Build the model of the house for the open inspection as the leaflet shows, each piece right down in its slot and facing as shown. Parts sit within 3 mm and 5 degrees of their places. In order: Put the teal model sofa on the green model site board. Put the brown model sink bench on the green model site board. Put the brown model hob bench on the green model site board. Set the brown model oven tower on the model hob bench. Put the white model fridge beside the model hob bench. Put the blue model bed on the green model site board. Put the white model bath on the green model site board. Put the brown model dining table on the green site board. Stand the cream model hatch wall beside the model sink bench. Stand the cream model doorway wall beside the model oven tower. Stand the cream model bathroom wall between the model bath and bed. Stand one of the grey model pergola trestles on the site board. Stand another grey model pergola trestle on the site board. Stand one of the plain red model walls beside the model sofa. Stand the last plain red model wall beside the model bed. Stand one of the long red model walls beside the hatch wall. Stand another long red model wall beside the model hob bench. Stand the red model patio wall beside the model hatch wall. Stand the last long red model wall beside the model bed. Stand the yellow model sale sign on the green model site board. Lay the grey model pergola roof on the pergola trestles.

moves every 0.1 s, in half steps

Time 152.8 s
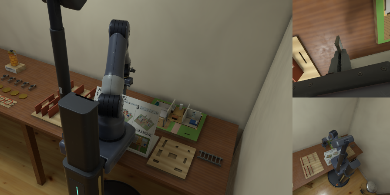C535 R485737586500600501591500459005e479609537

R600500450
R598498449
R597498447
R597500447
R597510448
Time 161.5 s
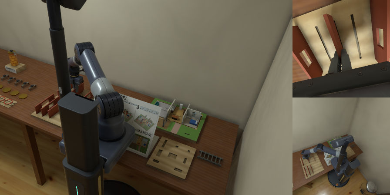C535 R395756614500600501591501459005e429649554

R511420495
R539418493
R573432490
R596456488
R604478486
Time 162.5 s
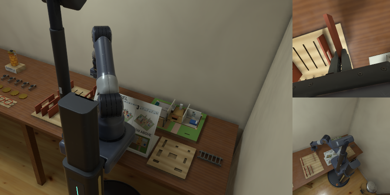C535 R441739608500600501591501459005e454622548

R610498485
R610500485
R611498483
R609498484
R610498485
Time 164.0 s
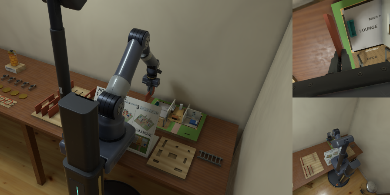C535 R529742597500600500591500459005e502621543

R560552491
R527560496
R505550497
R499530498
R499512498
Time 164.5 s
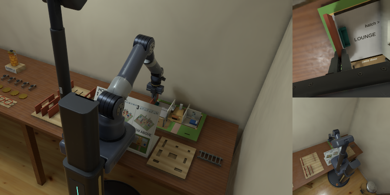C535 R535754596500600500591500459005e509630547

hold
R499500498
hold
R499498498
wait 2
R499496498
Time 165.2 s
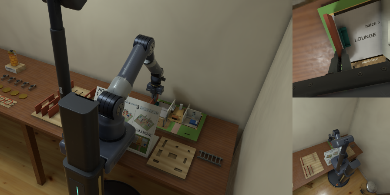C535 R535754596500600500591500459005e509631548

hold
hold
hold
R501506497
R500512496
R500512496
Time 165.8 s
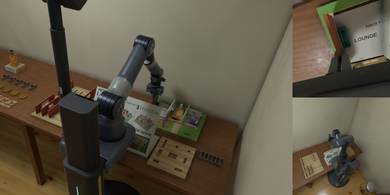C535 R535756596500600500591500459005e509631548

R499510498
R499508498
R499508498
R499508498
R499510498
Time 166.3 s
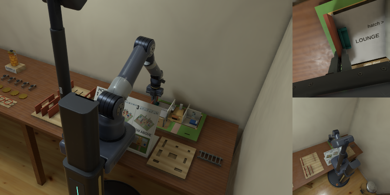C535 R535759596501600500591500459005e510633549

hold
hold
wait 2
R501500497502500499511
hold
hold
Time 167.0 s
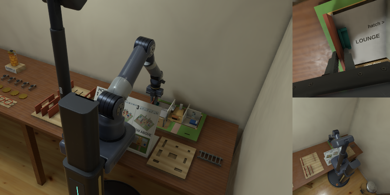C535 R535759596501600501591500459016e510634549

hold
R499486498
R499466498
R497440499
R493414499
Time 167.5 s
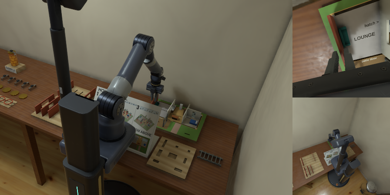C535 R535750596501600501591500459016e508629547

R470418501498500501510
R432448506
R404478508
R394492506
R393498504
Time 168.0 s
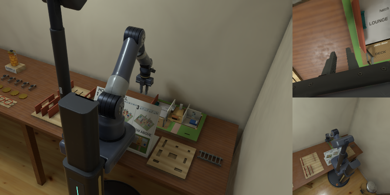C535 R513741598501600500591499459026e496619544

R393500502
R394498500
R393500498
R392500496
R395498492
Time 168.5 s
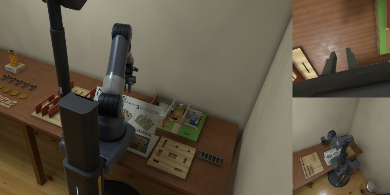C535 R484741598501600500591499459026e480616545

R394498491
R396500487
R395500483
R397498483
R397498478
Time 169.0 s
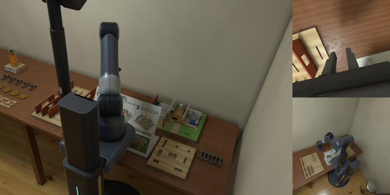C535 R455741595501600501591500459026e464615544

R397498474
R400498470
R399498468
R401498465
R401498463
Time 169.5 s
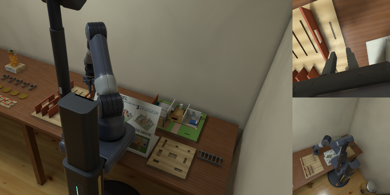C535 R427741587500600501591500459026e449615539

R400498461
R402498460
R403500459
R404500457
R402498456
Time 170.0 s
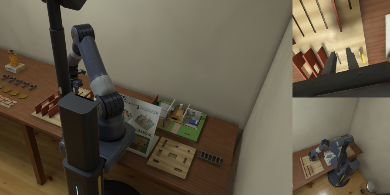C535 R399741577500600500591500459026e434617533

R404496457
R405500459
R405504459
R419514465
R449532477
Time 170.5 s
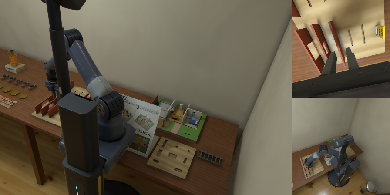C535 R375743567500600500591500459026e420622527

R475540490
R492532497501500502500
R499520498
hold
R502500499
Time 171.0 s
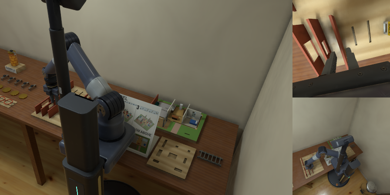C535 R373749566500600501591501459026e416628529

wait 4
R504500500
hold
R503500501
hold
hold
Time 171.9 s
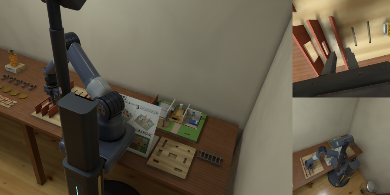C535 R373750566500600501591501459026e416628529

R502512499
R500528500500500500490
R500540500
R502542499
R502532499
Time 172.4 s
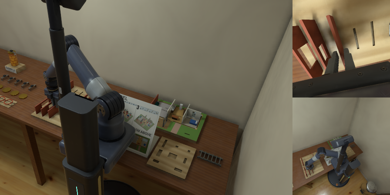C535 R373757566500600500591500459016e414633531

R502522499
hold
R502502499
hold
R502498499500500500484
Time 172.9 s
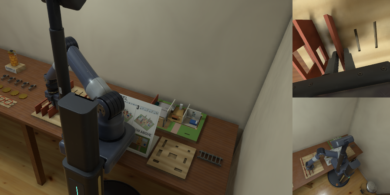C535 R373761566500600501591501459016e413635532

hold
hold
hold
hold
hold
R502492499
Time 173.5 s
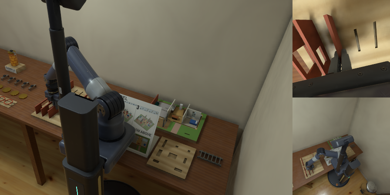C535 R373760566500600500591500459005e413635532

R502478499
R502456499
R502428499
R505406502
R513398505
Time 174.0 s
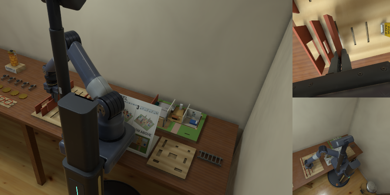C535 R374743567499600501591501459005e418625528

R535408517
R565436534
R586466546
R596484549
R600494548
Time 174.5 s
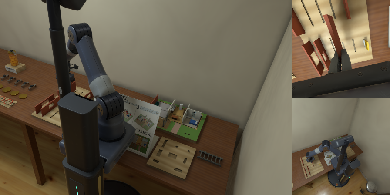C535 R394731577499600500591501459005e432614528

R599498546
R601500545
R604500542
R605498539
R606498536
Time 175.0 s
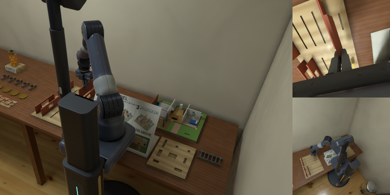C535 R422731589499600501591501459005e446612534

R606500532
R609500528
R606498523500500500500
R609498519
R610500512
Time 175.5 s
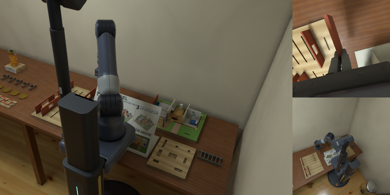C535 R451731595499600500591501459005e460611538

R612500507
R612498502
R611498496
R610498490
R610498485
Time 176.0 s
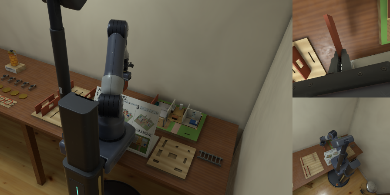C535 R481731595499600500591501459005e476610538

R609498482
R609500477
R607500474
R608498471
R608498471
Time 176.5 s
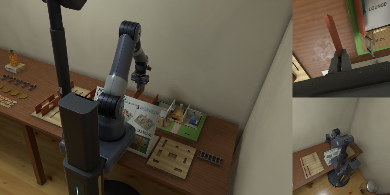C535 R511731588500600501591501459005e490610535

R605498470
R606498467
R605498466
R606498467
R604498468
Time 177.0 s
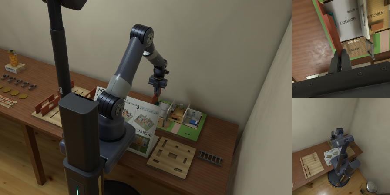C535 R540731579500600500591500459005e505612531

R606498467
R604498468
R605498470
R605500470
R606498472
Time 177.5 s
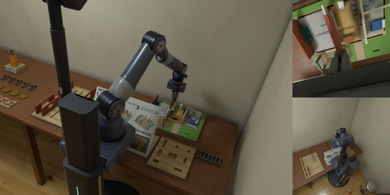C535 R569731571500600500591500459005e520618526

R606498472
R607498474
R608498475
R606498476
R600502477
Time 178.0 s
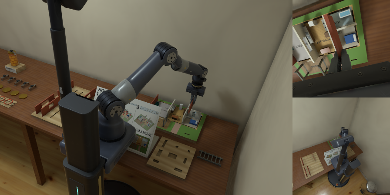C535 R598731564500600500591500459005e535629523

R586508481
R565514487
R542518491
R528520493
R518524496
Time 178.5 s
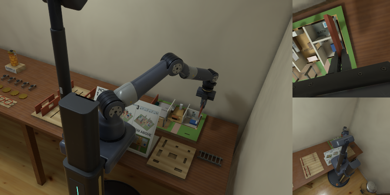C535 R612736561500600500591500459005e544642522

R510526498
R504530498
R499532498
R499542498502500499500
R499556498
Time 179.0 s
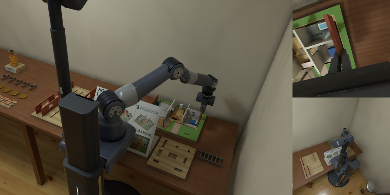C535 R613747561500600500591500459005e547649523

R500554500
R497540499
R497520499
R497506499
hold
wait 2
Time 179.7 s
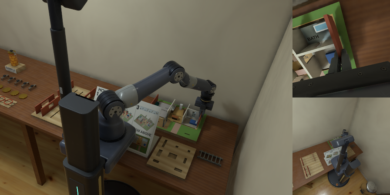C535 R613754561501600501591500459005e548654524

hold
R496498497
hold
R496496497
hold
hold
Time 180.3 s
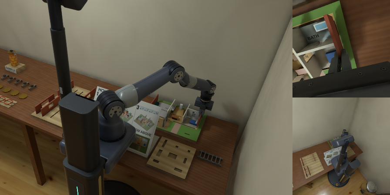C535 R613754561501600501591500459005e548654524

R498504501
R498510501
R497512499
R499510498
R499508498
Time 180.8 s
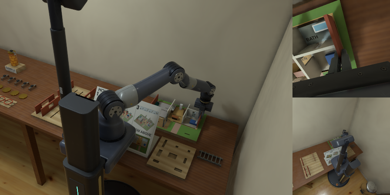C535 R613757561501600501591500459005e549656524

R499508498
R497508499
R497508499
R497504499
hold
hold
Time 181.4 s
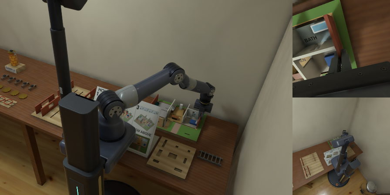C535 R613759561501600501591500459005e549657524

R499502498500500500511
hold
hold
hold
R497486499
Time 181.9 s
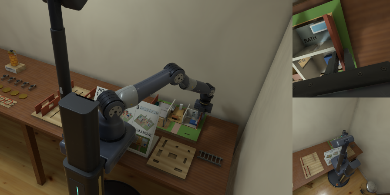C535 R613759561501600500591500459016e549657524

R497464499
R495436498
R489412501
R466420507502500499510
R428452516
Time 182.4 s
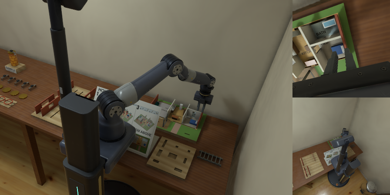C535 R608742562501600501591500459024e545644523

R399480521502500499500
R392492525502500499500
R392496525504500498500
R392500525504500500500
R392500525504500500500
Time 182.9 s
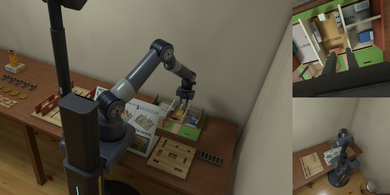C535 R579741569502600504591500459026e530627527

R392498525
R394498524502500499500
R394500524504500498500
R394500524504500500500
R394498524504500500500
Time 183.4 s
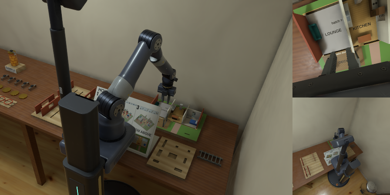C535 R550741577504600507591500459026e515618531

R394498524
R394500524502500499500
R396500523504500500500
R394498524504500500500
R394498524504500500500
